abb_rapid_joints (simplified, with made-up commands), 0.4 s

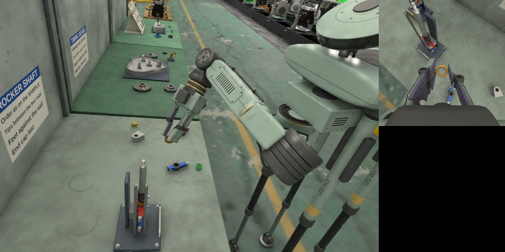R joints -50 112 60 126 -92 -110 -103, 643 -55 250, 50 25 -83, 46 -89 0, 28. Torso joints 607. Base. Camera 833 528 689, -33 -77 -55, -94 31 13
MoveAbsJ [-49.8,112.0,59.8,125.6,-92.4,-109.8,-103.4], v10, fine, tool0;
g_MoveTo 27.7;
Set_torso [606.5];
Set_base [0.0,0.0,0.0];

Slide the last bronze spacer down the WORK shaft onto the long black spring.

MoveAbsJ [-53.7,113.8,58.9,113.7,-89.7,-111.4,-92.7], v300, fine, tool0;
g_MoveTo 0.0;
Set_torso [605.1];
